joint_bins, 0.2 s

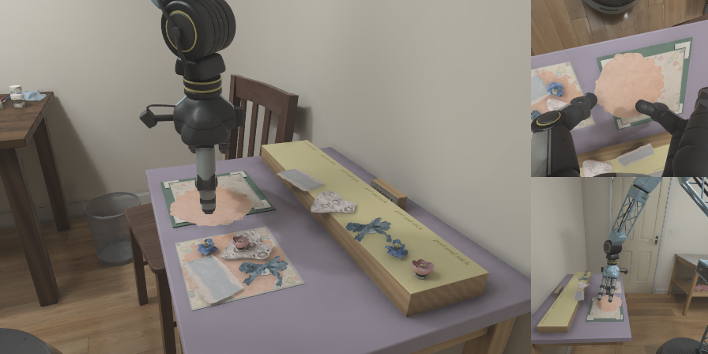R joints -9 44 -16 111 37 32 -125, 672 3 64, -1 14 -99, -1 99 14, 64, tips 0 -51 175, 30 125 157, 0 36 164, -30 123 158. Torso joints 557. Base. Camera 708 -638 373, 10 90 -42, 99 -10 1

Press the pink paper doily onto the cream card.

132 129 130 128 129 128 125 87 128 134 120 128 128 128 128 128 128 128 128 128 128 128 128 128
